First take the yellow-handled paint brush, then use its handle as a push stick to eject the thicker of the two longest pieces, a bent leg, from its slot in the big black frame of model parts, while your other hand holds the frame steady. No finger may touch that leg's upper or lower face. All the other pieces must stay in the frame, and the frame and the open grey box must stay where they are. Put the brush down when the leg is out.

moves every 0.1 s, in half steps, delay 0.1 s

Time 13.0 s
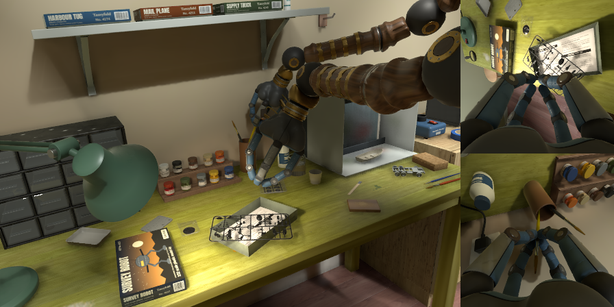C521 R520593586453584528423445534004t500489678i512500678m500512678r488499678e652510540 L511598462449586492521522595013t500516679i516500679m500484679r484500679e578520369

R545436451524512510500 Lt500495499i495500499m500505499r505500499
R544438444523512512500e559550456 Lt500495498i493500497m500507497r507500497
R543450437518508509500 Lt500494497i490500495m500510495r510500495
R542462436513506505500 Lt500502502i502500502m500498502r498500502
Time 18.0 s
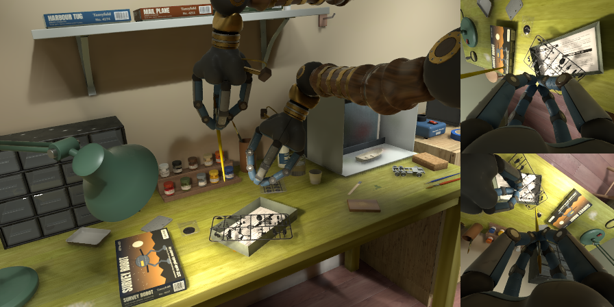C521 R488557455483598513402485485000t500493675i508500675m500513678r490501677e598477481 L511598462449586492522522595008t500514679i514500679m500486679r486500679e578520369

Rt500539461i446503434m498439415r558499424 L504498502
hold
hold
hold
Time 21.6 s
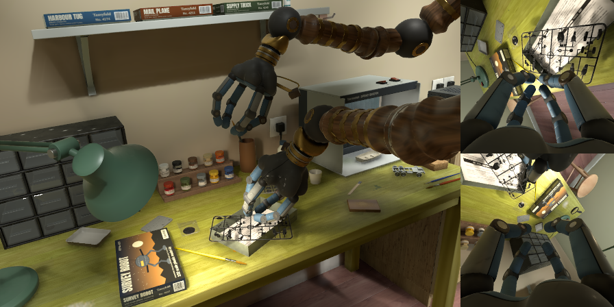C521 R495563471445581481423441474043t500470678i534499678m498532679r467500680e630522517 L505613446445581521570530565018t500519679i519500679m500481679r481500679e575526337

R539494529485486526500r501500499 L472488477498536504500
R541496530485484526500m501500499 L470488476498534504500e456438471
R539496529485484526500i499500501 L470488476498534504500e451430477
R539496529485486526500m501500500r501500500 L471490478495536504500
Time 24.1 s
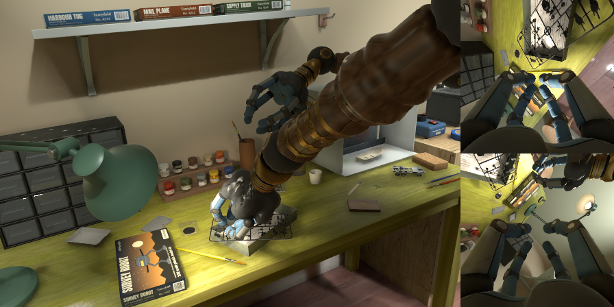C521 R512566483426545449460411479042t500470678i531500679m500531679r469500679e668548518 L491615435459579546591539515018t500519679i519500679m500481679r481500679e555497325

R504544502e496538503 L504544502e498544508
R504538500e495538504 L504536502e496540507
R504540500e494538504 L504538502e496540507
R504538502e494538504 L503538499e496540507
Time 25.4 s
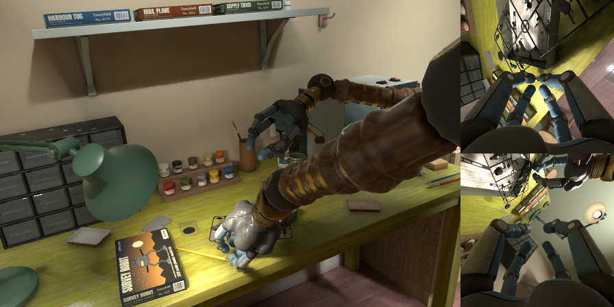C521 R512585483426545450460411479042t500470678i531500679m500531679r469500679e668568519 L491633435459579546591539515018t500519679i519500679m500481679r481500679e555517324

L499506502500502500500
L497510501
L497512501
L500512500
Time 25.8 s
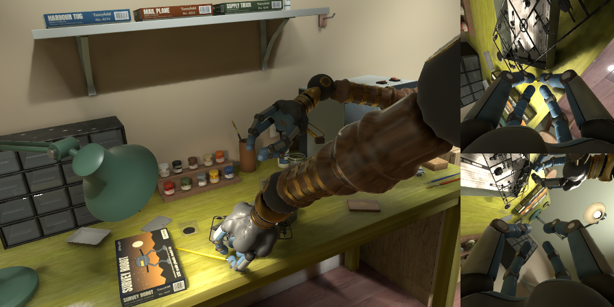C521 R512585483426545450460411479042t500470678i531500679m500531679r469500679e668568518 L490635435460579547591539514021t500520679i520500679m500480679r480500679e554518326

L504510502
L504508502
hold
hold
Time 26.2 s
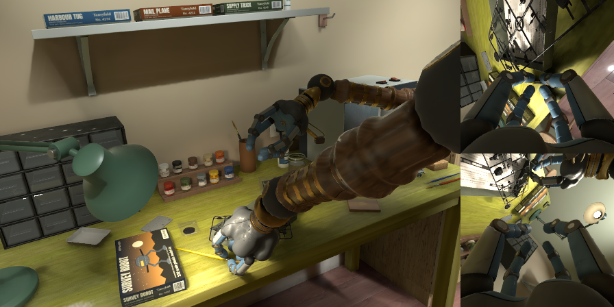C521 R512585483426545450460411479042t500470678i531500679m500531679r469500679e668568518 L490637435460579547591539514021t500520678i521500679m500480679r481500678e555519327

Lt500497501i496500500m500505500r503500501
Lt500496501r504501501
Lt500496500i495500500m500505500r504501500
Lt500495500i495500500m500506500r505501500
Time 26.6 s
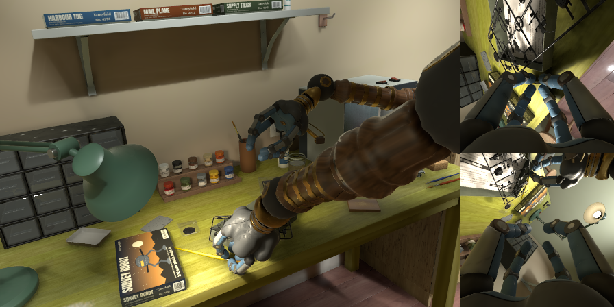C521 R512585483426545450460411479042t500470678i531500679m500531679r469500679e668568518 L490637435460579547591538514014t500517679i518500679m500483679r483500679e555519327

Lt500495500i495500500m500506500r506500500
Li495500500m500506500
Lt500495500i495500500m500506499r506500499
Lt500494500i494500500m500507499r507500499
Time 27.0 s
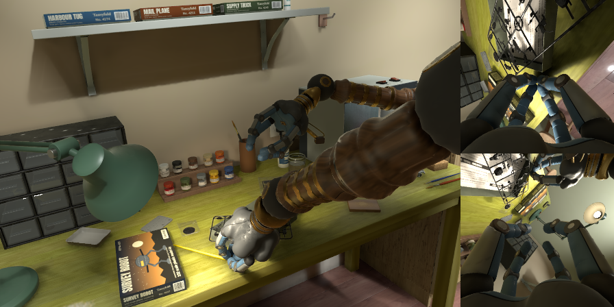C521 R512585483426545450460411479042t500470678i531500679m500531679r469500679e668568518 L490638435460579547591538514005t500512679i513500680m500488680r487500680e555520327

Lt500494499i493500499
Lt500496498i493500497m500508497r507500497
Lt500492495i487500493m500513493r513500493
L502500501t500489494i483500490m500517490r517500490
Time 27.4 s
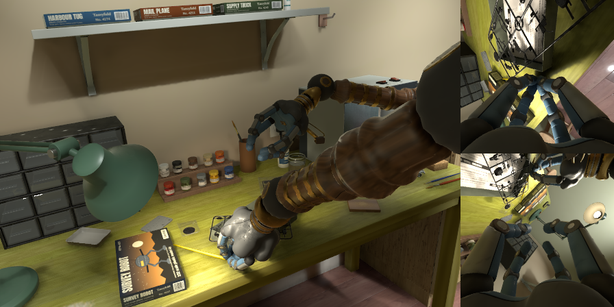C521 R512585483426545450460411479042t500470678i531500679m500531679r469500679e668568518 L490637435460579547591539514001t500510680i512500681m500489681r489500681e555519327

Lt500489494i483500490m500519491r517500490
hold
Lr517500490
hold
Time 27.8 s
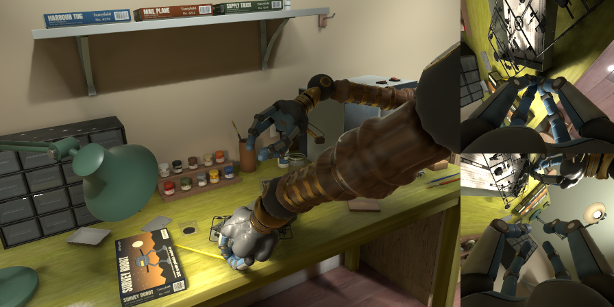C521 R512585483426545450460411479042t500470678i531500679m500531679r469500679e668568518 L490637435460579547591539514000t500509680i511500681m500490682r489500681e555519327

Lm500517489
Lt500491495i484500491m500515490r516500491
Lt500498497i492500494m500507493r508499494
Lt500507499i503500497m500495496r496500497
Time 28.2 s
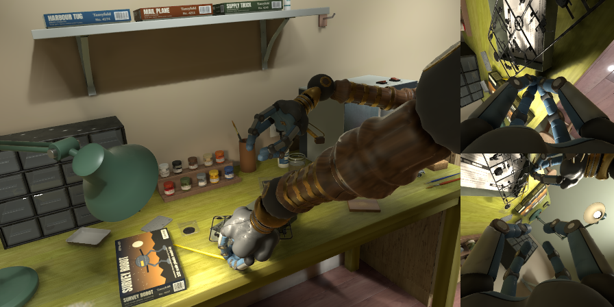C521 R512585483426545450460411479042t500470678i531500679m500531679r469500679e668568518 L490637435460579547591539514000t500509680i511499681m500490681r489500681e555519327

Lt500511499i509501498m500490497r491500498
Lm500491499
Lt500508501
Lt500505501i503500501r496500501
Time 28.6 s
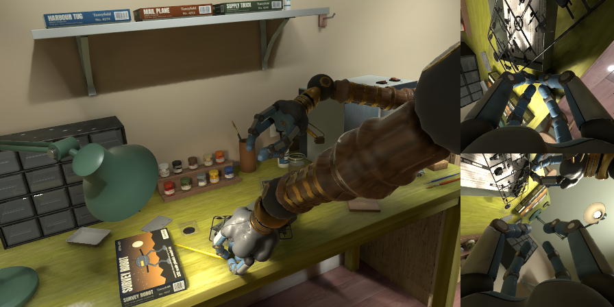C521 R512585483426545450460411479042t500470678i531500679m500531679r469500679e668568518 L490638435460579547591539514017t500518678i518500678m500482678r483500678e555520327

Lr496500501
hold
L504504502496500503500
L504508502495500504500t500503502r497500502
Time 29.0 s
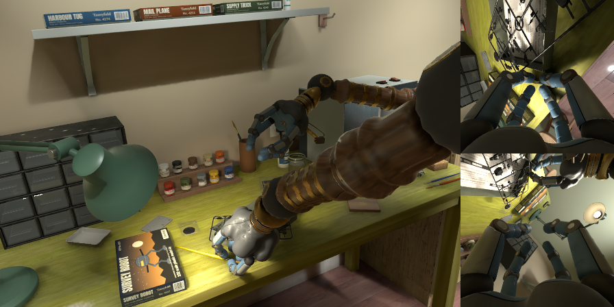C521 R512585483426545450460411479042t500470678i531500679m500531679r469500679e668568518 L490637435460579547591539514020t500520678i520500679m500480679r481500678e555520327

L504510502t500504502
L503510499t500501500i495500497m500505498r502501499
L500510500t500497498i490500495m500509495r507502496
L500510500t500498499m500509496
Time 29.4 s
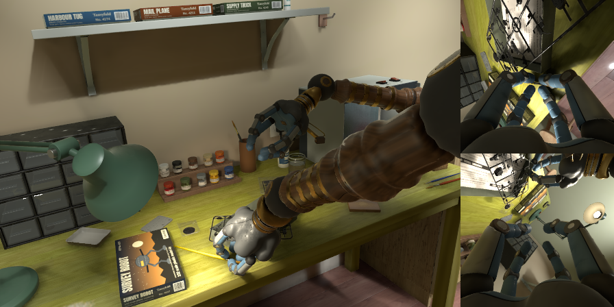C521 R512585483426545450460411479042t500470678i531500679m500531679r469500679e668568518 L490638435458579545591540513015t500517676i518500678m500482678r483498677e555521327

Lr504502498
L503502499499500502500m500502499
hold
hold
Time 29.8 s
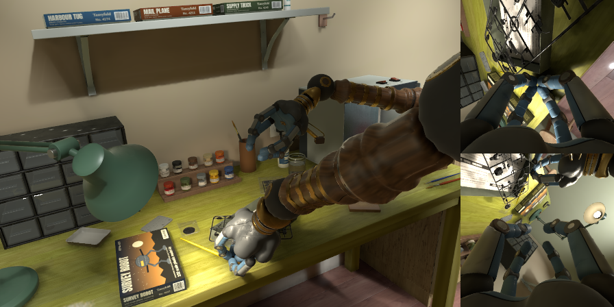C521 R512585483426545450460411479042t500470678i531500679m500531679r469500679e667568519 L490639435458579545590541513006t500514674i512500675m500488675r487499675e556522327

L502500492
L505500482500496500500
L509498473500492500500
L513498471500488500500
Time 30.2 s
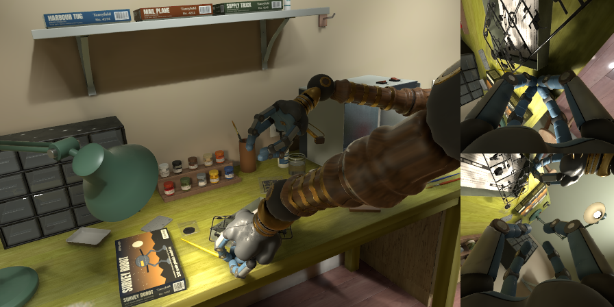C521 R512585483426545449460411479042t500470678i531500679m500531679r469500679e668568518 L490639433457579545590541515007t500514674i512500675m500488675r487500675e557522325

L515498472499484502500
L515498472499482502500
L515498474500484500500
L514498478500486500500
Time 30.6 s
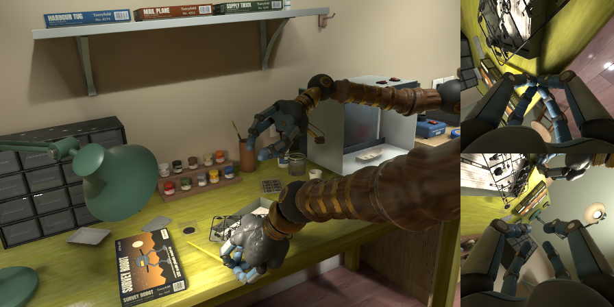C521 R512585483426545450460411479042t500470678i531500679m500531679r469500679e668568518 L493639426452579539588541525007t500515675i512501675m500488675r487500675e564528319

L511498483497488501500e514514494
L508498488499490502500t500501501i500499500m500501500r500500501
L505498494
Lt500503502i502499502m500498502r497500502
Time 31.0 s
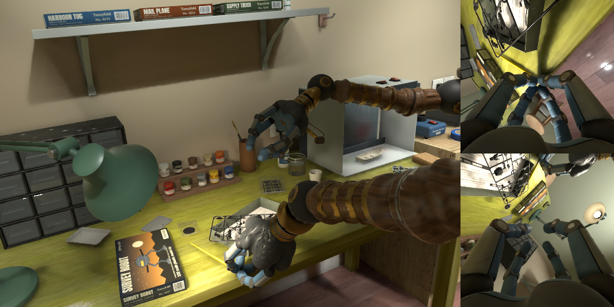C521 R512585483426545450460411479042t500470678i531500679m500531679r469500679e668568519 L494638423449579535585541532008t500515675i512500675m500488675r487500675e569532316

Lm500498501r498500501
Lt500502502i501500501m500499501
L502500501498498499500t500501501i498500499m500502499r501500499
L504500502498490499500t500500501i497500499r503500499
L502500501500480500500t500499500i496500498m500504498r504500498
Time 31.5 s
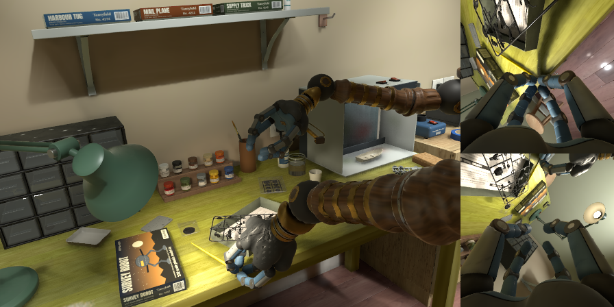C521 R512585483426545450460411479042t500470678i531500679m500531679r469500679e668568519 L494638422449579534585541532009t500515676i514500676m500486677r485500676e570532315

L502500501500474500500i496500498m500504498
L502498501499474502500r503500499
L503498504499474502500e520538526
L503498504500474500500
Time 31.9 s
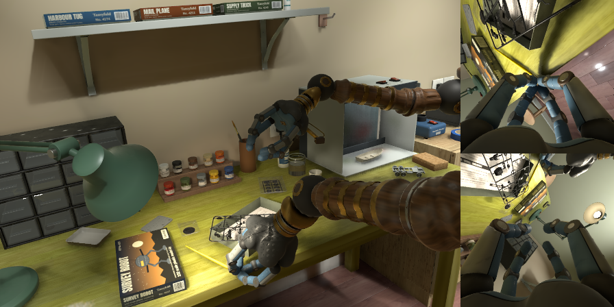C521 R512585483426545450460411479042t500470678i531500679m500531679r469500679e667568519 L494638422444579525579541546006t500514676i512500676m500488676r488501675e575540318

L503500504500476500500t500499500
L502500501499480502500
L502498501499488502500i497500499r503500499
Li496500499m500504499
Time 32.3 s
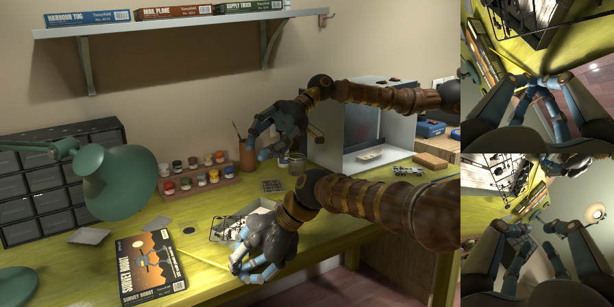C521 R512585483426545450460411479042t500470678i531500679m500531679r469500679e667568519 L494638422441579515570541559005t500513676i512500676m500488676r488500676e579547323

hold
Lt500503503i503500503m500496503r496500503
Lt500500503i500500503m500500503r499499503
L502496501t500508503i509500502m500491502r491500503
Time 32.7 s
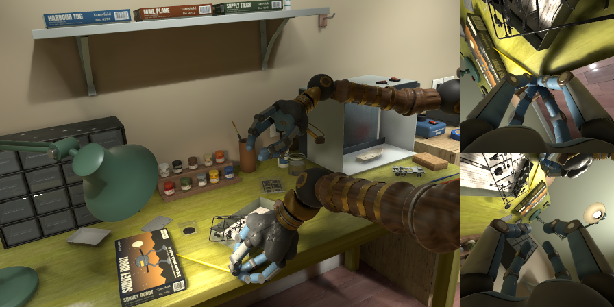C521 R512585483426545450460411479042t500470678i531500679m500531679r469500679e667568519 L494638422440579514568541561006t500513676i512500677m500488677r488500676e579548324

L495484504499502497500t500513502i510500500m500490500r488500501e478484504
L487472509496504494500t500515502i510500500
L476474512492508485500t500508500r494500500
L469482516490512475500t500501500
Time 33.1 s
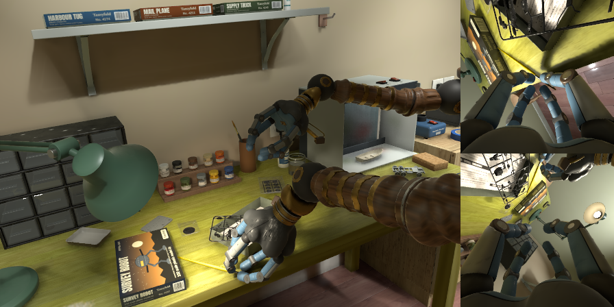C521 R512585483426545450460411479042t500470678i531500679m500531679r469500679e667568519 L493635423442581514570540559026t500524679i521500678m500479678r477500679e576545324

L468486519488514471500t500497499r501500500
L468488519488514471500t500497500e424438556
L468490519488512471500e431442564
L466490518490512472500e441452571
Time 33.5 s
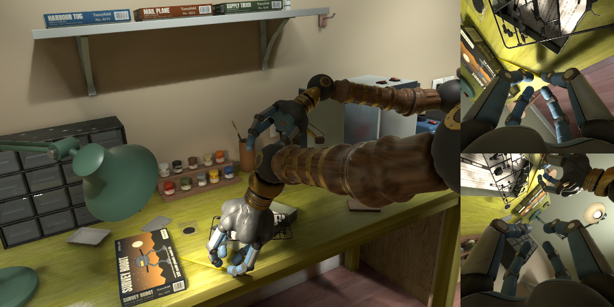C521 R512585483426545450460411479042t500470678i531500679m500531679r469500679e668568519 L486634426461591511582529549029t500524679i524500679m500476678r476500679e560532332

L468494519490514470500e448462584
L468496519488514471500
L470500519489512474500
L473502518491510478500
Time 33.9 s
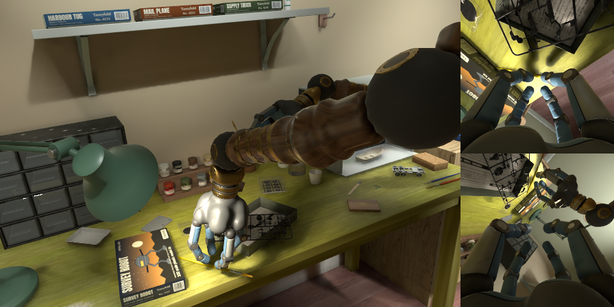C521 R512585483426545450460411479042t500470678i531500679m500531679r469500679e668569518 L479633430482598506591514538028t500524679i524500679m500476678r476500679e549523348

L478500511494508481500
L487500509496506487500
L495498504496504494500
hold
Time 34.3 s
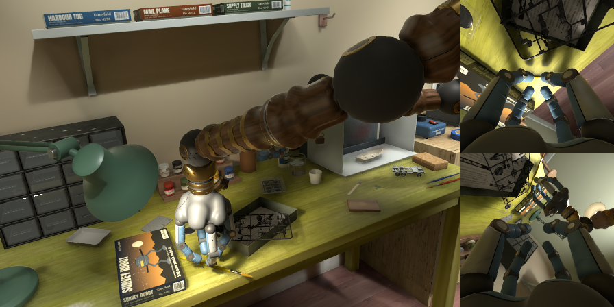C521 R512585483426545450460411479042t500470678i531500679m500531679r469500679e668569518 L474634433498600502595501531028t500524679i524500679m500476678r476500679e546521365

hold
hold
L504508500
L504518500
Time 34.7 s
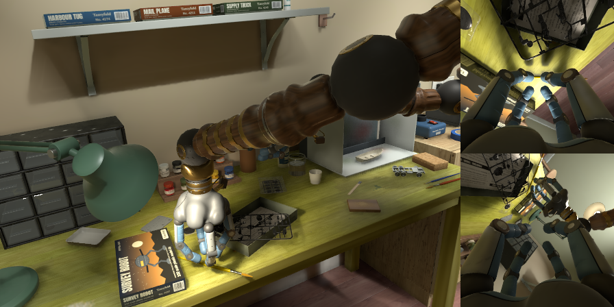C521 R512585483426545450460411479042t500470678i531500679m500531679r469500679e668569518 L474634433498600501595501531028t500524679i524500679m500476678r476500679e546521367

L504518502
L502514501
L503510499
L503506499
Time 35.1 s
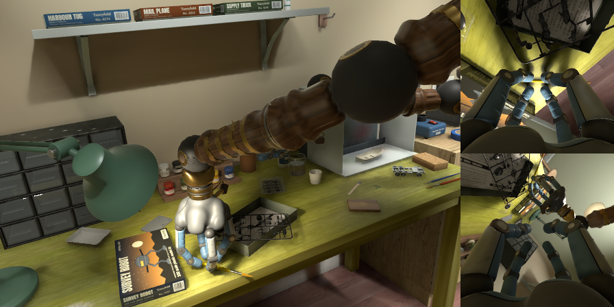C521 R512585483426545450460411479042t500470678i531500679m500531679r469500679e668569518 L474638433498600501595501531028t500524679i524500679m500476678r476500679e547523370

L503502499
hold
hold
Lt500497500i497500500m500502500r502500500
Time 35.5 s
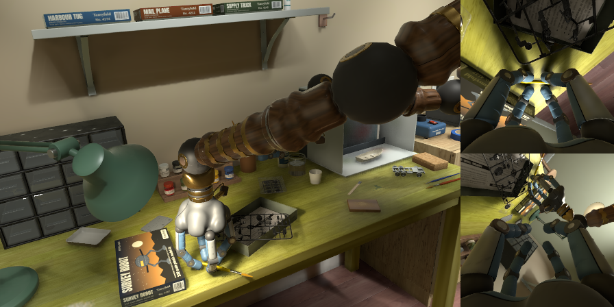C521 R512585483426545450460411479042t500470678i531500679m500531679r469500679e668569518 L474639433498600501595501531028t500523679i524500679m500476678r477500679e547524370

Lt500495500i495500500m500504500r505500500
Li494500500
Lt500495500i494500499m500504500r505500500
Lt500495500i494500499m500504500r505500500
Lt500495500i495500500m500504500r505500500
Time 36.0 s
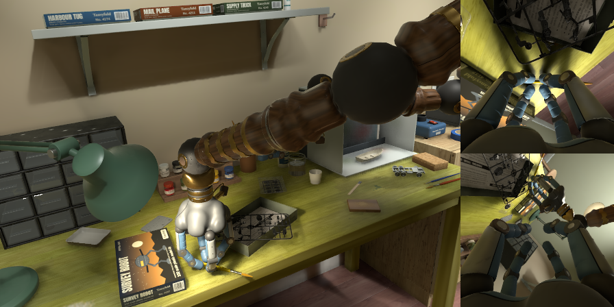C521 R512585483426545449460411479042t500470678i531500679m500531679r469500679e668569518 L474639433499600501595501531019t500518679i518500679m500480679r481500679e547524370

Lt500495500i495500500m500505500r505500500
Lt500499500i495500500m500505500r501500500
Lt500501500i494500500m500505500r499500500
Li500500499m500505500
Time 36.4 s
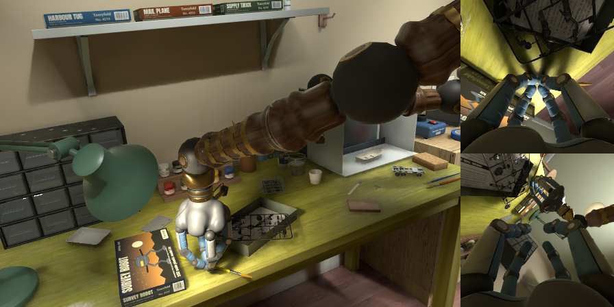C521 R512585483426545449460411479042t500470678i531500679m500531679r469500679e668569518 L474639433498600501595501531009t500514679i513500679m500485679r485500679e547524370

Lm500505500
Lt500496498i495499497m501504497r505500497
Lt500493497i490499496m501507495r509500496
Lt500494497
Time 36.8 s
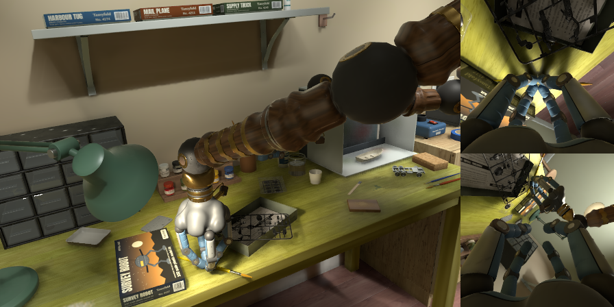C521 R512585483426545450460411479042t500470678i531500679m500531679r469500679e668569518 L473639433498600501595501531007t500515679i512501678m500489679r484500679e547524370

Li491500496r506500497
hold
hold
L509476500e494486495
L511452501500496500500e488476480
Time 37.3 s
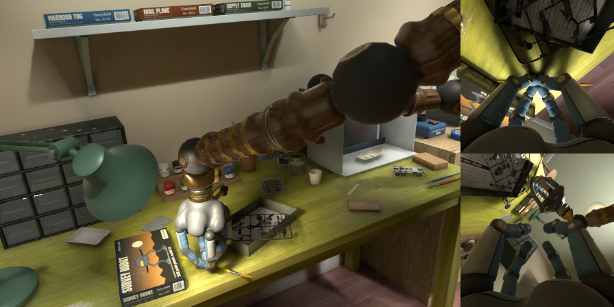C521 R512585483426545450460411479042t500470678i531500679m500531679r469500679e668569518 L474639433498600501595501531004t500512678i510500679m499489678r487499678e547524370

L509448505501486494500t500496498i491500495m501507496r507500497
L510458507503474486500t500495497i490500494m501508495r508500496
L509462509505468482500t500494497i489499494m501509495r509500496
L507470508505474487500t500493496i488499493m501511494r509500495
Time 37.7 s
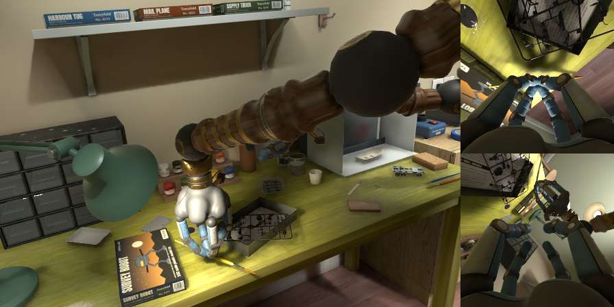C521 R512585483426545450460411479042t500470678i531500679m500531679r469500679e668568518 L475630434503600502591497541004t500512678i510501679m499489678r488500677e545519367

Lt500492496i487499492m501512493r510500494
Lt500492495i486499491m501513492r511500493
Li485499491
L504496500t500496498i491499495m501507496r505500497
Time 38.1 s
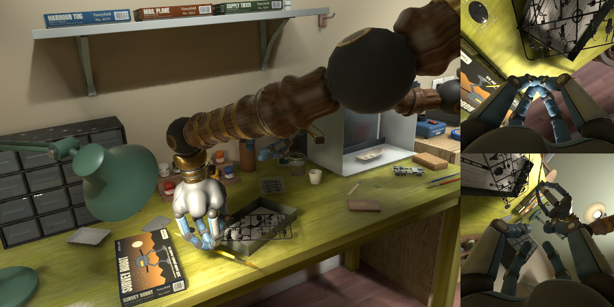C521 R512585483426545450460411479042t500470678i531500679m500531679r469500679e668568518 L476626435508600505586490551004t500512678i510501678m499489678r489500677e545519367

Lt500499500i496499498m501502499r500500499
Lt500499499i497499498m501502498r500500499
Lt500499499r501500499
hold
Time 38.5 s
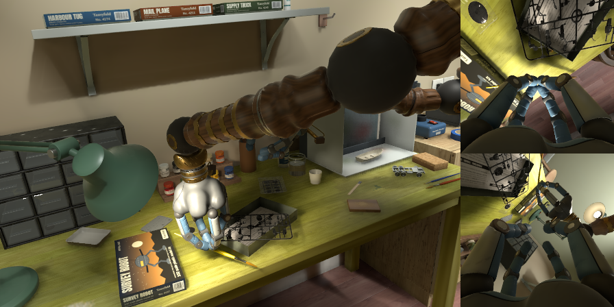C521 R512585483426545450460411479042t500470678i531500679m500531679r469500679e668568518 L476626435508600505586490551006t500513678i510500679m499487678r488500677e545519367

Li496499498
hold
hold
hold
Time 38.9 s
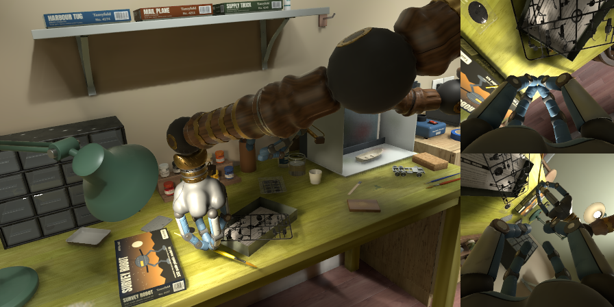C521 R512585483426545450460411479042t500470678i531500679m500531679r469500679e668568518 L476626435508600505586490551006t500513678i510500679m499487678r488500677e545519367

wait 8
Lt500498499
hold
Li495500497m501504498
hold
hold
Li495500498
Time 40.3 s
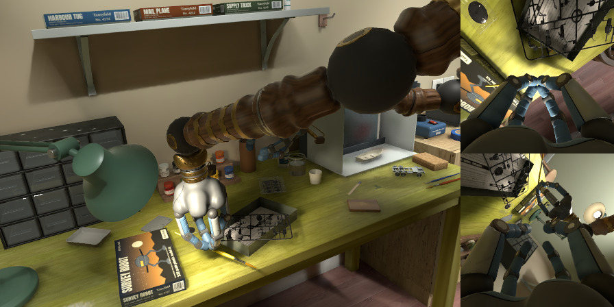C521 R512585483426545450460411479042t500470678i531500679m500531679r469500679e668568518 L476626435508600505586490551006t500513678i510500678m499487678r488500677e545519367

hold
hold
hold
hold
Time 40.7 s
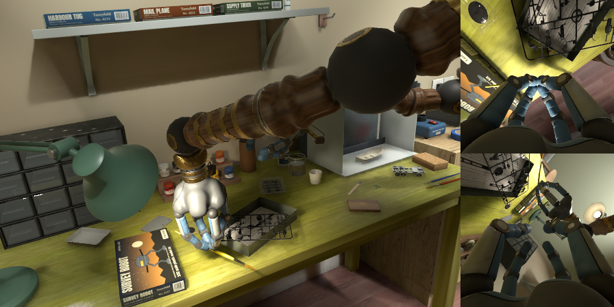C521 R512585483426545450460411479042t500470678i531500679m500531679r469500679e668568518 L476626435508600505586490551006t500513678i510500679m499487678r488500677e545519367

Li496499497
hold
hold
Li496499498
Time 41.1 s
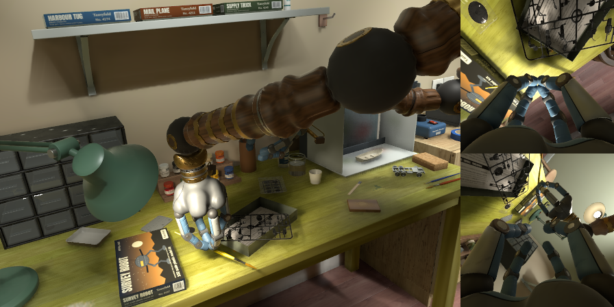C521 R512585483426545450460411479042t500470678i531500679m500531679r469500679e668568518 L476626435508600505586490551006t500513678i510500678m499487678r488500677e545519367

hold
hold
hold
Li495500497
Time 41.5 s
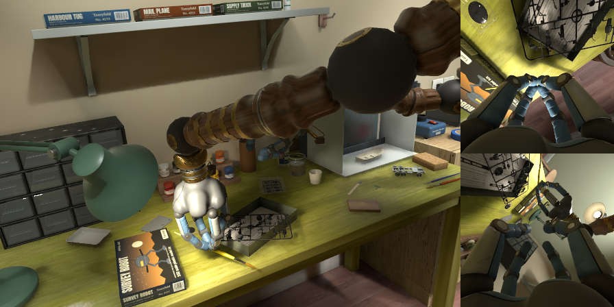C521 R512585483426545450460411479042t500470678i531500679m500531679r469500679e668568518 L476626435508600505586490551006t500513678i510500679m499487678r488500677e545519367

hold
hold
Li495500498
hold
